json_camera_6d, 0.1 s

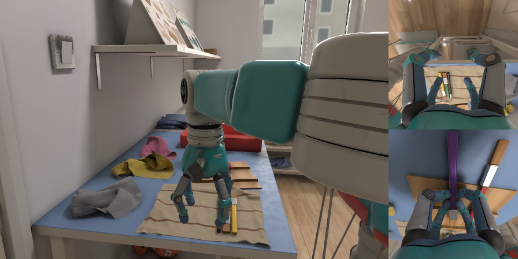R 68 112 984, 2 99 13, 84 6 -54, 16, tips 0 -15 122, 14 0 122, 0 14 122, -15 0 122. L 18 144 490, 0 97 23, -82 13 -55, 70, tips 0 42 123, 41 0 123, 0 -42 123, -41 0 123. Base. Camera 371, 0 -97 -24
{"right": {"position": [0.068, 0.112, 0.984], "rotation": [0.547, -0.113, 0.829, 0.837, 0.056, -0.545], "gripper": 0.016, "thumb": [0.000, -0.015, 0.122], "index": [0.014, 0.000, 0.122], "middle": [0.000, 0.014, 0.122], "ring": [-0.015, 0.000, 0.122]}, "left": {"position": [0.018, 0.144, 0.490], "rotation": [0.570, 0.191, -0.799, -0.822, 0.135, -0.553], "gripper": 0.070, "thumb": [0.000, 0.042, 0.123], "index": [0.041, 0.000, 0.123], "middle": [0.000, -0.042, 0.123], "ring": [-0.041, 0.000, 0.123]}, "base": [0.000, 0.000, 0.000]}

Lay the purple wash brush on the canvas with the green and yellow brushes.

{"right": {"position": [0.070, 0.093, 0.965], "rotation": [0.568, -0.117, 0.814, 0.823, 0.071, -0.564], "gripper": 0.001, "thumb": [0.000, -0.008, 0.119], "index": [0.003, 0.000, 0.117], "middle": [0.000, 0.004, 0.117], "ring": [-0.005, 0.000, 0.117]}, "left": {"position": [0.018, 0.144, 0.489], "rotation": [0.570, 0.191, -0.799, -0.822, 0.135, -0.553], "gripper": 0.071, "thumb": [0.000, 0.042, 0.123], "index": [0.042, 0.000, 0.123], "middle": [0.000, -0.042, 0.123], "ring": [-0.042, 0.000, 0.123]}, "base": [0.000, 0.000, 0.000]}
